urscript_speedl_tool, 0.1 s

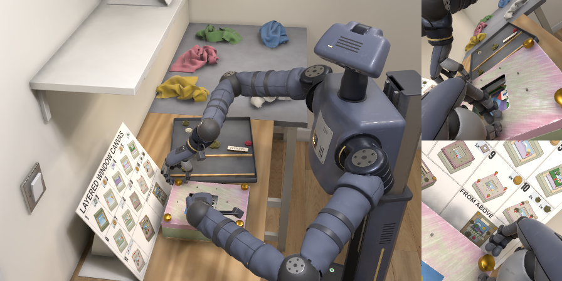R -128 1081 1276, 0 100 0, -100 0 6, 32, tips 14 23 124, 22 71 125, 7 70 125, -10 41 61, -22 40 55. L -34 1080 1097, -2 96 27, 2 27 -96, 2, tips 15 -39 123, 23 -57 126, 6 -56 126, -10 -40 67, -22 -39 60. Base. Camera 1165, -1 59 81, 100 2 0

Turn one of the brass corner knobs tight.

speedl(in_tool([0.000, 0.000, 0.000, 0.00, 0.00, 0.00]), a=5) # right
rq_move(173) # right
set_thumb([0.001, 0.010, 0.010]) # right
set_index([0.000, 0.000, 0.000]) # right
set_middle([-0.010, -0.002, -0.001]) # right
set_ring([0.000, -0.001, 0.013]) # right
set_little([-0.007, 0.002, 0.012]) # right
speedl(in_tool([0.000, 0.000, 0.000, 0.00, 0.00, 0.00]), a=5) # left
rq_move(188) # left
set_thumb([0.000, 0.011, -0.004]) # left
set_index([0.000, 0.000, 0.000]) # left
set_middle([0.000, 0.000, 0.000]) # left
set_ring([0.000, 0.000, 0.000]) # left
set_little([0.000, 0.000, 0.000]) # left
set_base([0.000, 0.000, 0.00])
